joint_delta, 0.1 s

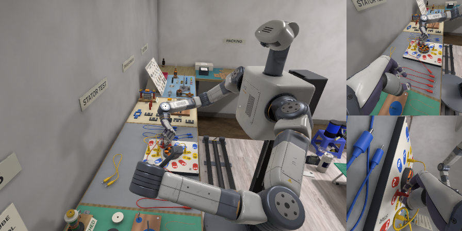R joints 25 42 -34 90 104 -73 -141, 503 -147 45, 49 58 -65, -77 64 0, 0, tips 14 38 123, 16 59 126, 7 44 67, -10 41 59, -21 40 53. L joints 58 53 -43 76 112 -93 -30, 528 294 227, -43 -25 -87, -50 86 0, 8, tips 15 -30 125, 15 -63 125, 6 -43 74, -10 -40 66, -22 -39 60. Torso joints 718. Base. Camera 550 777 744, -9 -87 -48, -100 9 3

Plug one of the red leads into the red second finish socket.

R501499499496497500496501t505531485i506465481m500500499r500500499l500501499 L500499500499500500499501t501500500i500499500m500500500r500499500l501500500 B500500500
